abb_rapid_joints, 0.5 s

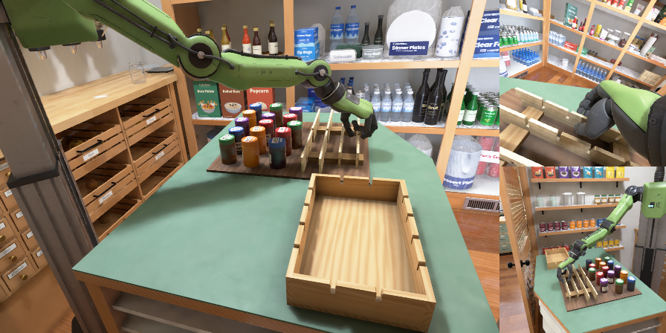R joints 43 19 37 -41 44, 703 -397 952, 23 14 -96, 68 -73 6, 17, tips 15 31 124, 24 63 125, 6 63 125, -10 40 66. Torso joints 869. Base. Camera 71 -988 1293, 39 80 -46, 88 -47 -8
MoveAbsJ [43.0,18.9,37.2,-40.8,43.5], vmax, fine, tool0;
g_MoveTo 17.0;
Set_thumb [15.2,31.0,124.4];
Set_index [23.5,63.2,125.4];
Set_middle [5.9,62.8,125.5];
Set_ring [-10.2,40.3,65.6];
Set_torso [869.4];
Set_base [0.0,0.0,0.0];

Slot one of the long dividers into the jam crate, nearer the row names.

MoveAbsJ [43.0,19.0,37.2,-40.8,43.5], vmax, fine, tool0;
g_MoveTo 0.0;
Set_thumb [15.3,38.6,124.4];
Set_index [23.6,54.4,125.6];
Set_middle [6.0,53.4,125.6];
Set_ring [-10.2,40.4,65.5];
Set_base [-0.1,0.0,0.0];
